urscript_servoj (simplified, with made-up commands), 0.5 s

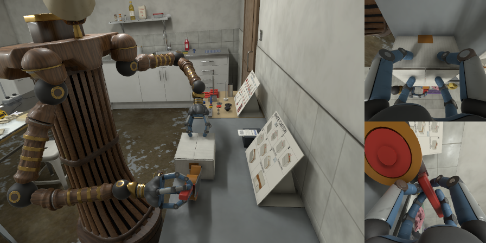R joints 99 37 -125 116 -50 -13 129, 694 -175 883, 93 36 0, 28 -71 65, 22, tips 0 -15 175, 31 -2 177, 22 27 175, -7 3 171. L joints 84 86 -111 129 88 -47 -73, 518 273 882, 19 -49 -85, 44 82 -37, 90, tips 0 55 179, 55 0 179, 0 -55 179, -55 0 179. Torso joints 296. Base. Camera 1067 -781 1544, -47 77 -43, 87 49 -7
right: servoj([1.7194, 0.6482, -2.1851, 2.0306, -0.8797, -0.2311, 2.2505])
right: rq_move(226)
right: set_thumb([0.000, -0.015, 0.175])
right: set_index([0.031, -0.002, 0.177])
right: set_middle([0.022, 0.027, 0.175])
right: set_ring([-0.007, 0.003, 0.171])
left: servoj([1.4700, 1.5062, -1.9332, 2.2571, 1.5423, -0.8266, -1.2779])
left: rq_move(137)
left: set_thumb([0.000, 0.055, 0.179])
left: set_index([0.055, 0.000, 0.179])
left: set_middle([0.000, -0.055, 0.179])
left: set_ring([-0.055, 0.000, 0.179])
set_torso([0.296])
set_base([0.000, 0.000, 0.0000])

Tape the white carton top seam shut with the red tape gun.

right: servoj([1.7371, 0.6354, -2.1998, 2.0467, -0.8440, -0.2330, 2.2817])
right: rq_move(246)
right: set_thumb([0.000, 0.006, 0.160])
right: set_index([-0.009, 0.000, 0.151])
right: set_middle([0.000, -0.010, 0.152])
right: set_ring([0.017, 0.000, 0.151])
left: servoj([1.4496, 1.5123, -1.9422, 2.2550, 1.5201, -0.8372, -1.2542])
left: rq_move(139)
left: set_index([0.055, 0.000, 0.178])
left: set_middle([0.006, -0.054, 0.180])
left: set_ring([-0.055, 0.000, 0.180])
set_base([0.000, 0.000, 0.0001])
